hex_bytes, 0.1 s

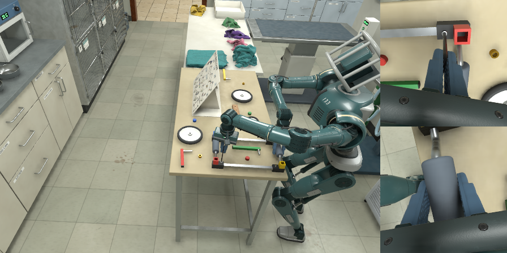R 513 1020 979, -2 91 -42, -100 0 5, 35. L 201 942 909, 0 100 -1, -95 0 32, 4. Base. Camera 1882, 2 66 75, 100 -4 0

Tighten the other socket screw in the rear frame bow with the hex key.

800800800800800800FFF8047ED8007F87FEAC0FFF800800800
